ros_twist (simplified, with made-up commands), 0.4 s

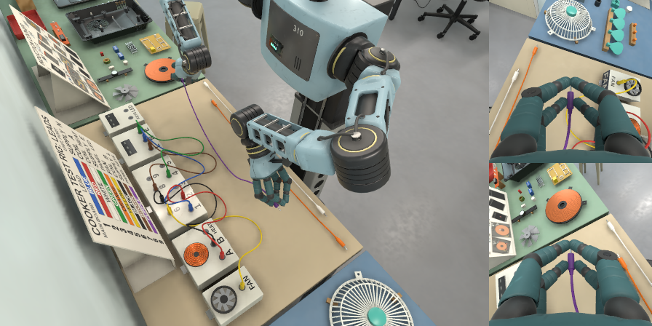R 294 -332 160, -4 -68 -73, -89 35 -28, 0, tips 18 -7 130, 19 5 131, -19 13 132, -19 -11 131. L 326 273 180, -3 65 -76, 95 25 17, 0, tips 18 6 131, 19 -7 130, -19 -12 132, -19 11 131. Base. Camera 663 572 912, -36 -48 -80, -83 55 4

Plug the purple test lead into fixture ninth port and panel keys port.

right_twist: {linear: {x: 0.132, y: -0.015, z: 0.056}, angular: {x: 0.67, y: -0.62, z: -0.59}}
right_gripper: {position: 0.000}
right_thumb: {thumb_x: 0.000, thumb_y: 0.000, thumb_z: 0.000}
right_index: {index_x: 0.000, index_y: 0.000, index_z: 0.000}
right_middle: {middle_x: 0.000, middle_y: 0.000, middle_z: 0.000}
right_ring: {ring_x: 0.000, ring_y: 0.000, ring_z: 0.000}
left_twist: {linear: {x: 0.144, y: -0.223, z: 0.026}, angular: {x: -0.75, y: -0.41, z: 0.35}}
left_gripper: {position: 0.000}
left_thumb: {thumb_x: 0.000, thumb_y: 0.000, thumb_z: 0.000}
left_index: {index_x: 0.000, index_y: 0.000, index_z: 0.000}
left_middle: {middle_x: 0.000, middle_y: 0.000, middle_z: 0.000}
left_ring: {ring_x: 0.000, ring_y: 0.000, ring_z: 0.000}
cmd_vel: {linear: {x: 0.000, y: 0.000}, angular: {z: 0.000}}
